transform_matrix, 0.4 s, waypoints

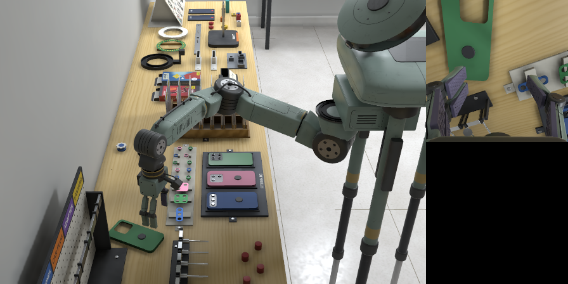R 763 166 73, -1 0 -100, -36 -93 1, 87. Base. Camera 591 1365 1120, 0 -83 -55, -100 0 -1
matrix: 0.933 -0.361 -0.011 0.763 -0.361 -0.933 -0.005 0.166 -0.009 0.009 -1.000 0.073; gripper: 0.087
base: 0.000 0.000 0.000

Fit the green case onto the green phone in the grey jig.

matrix: 0.897 -0.442 0.005 0.817 -0.442 -0.897 -0.002 0.194 0.005 0.000 -1.000 0.055
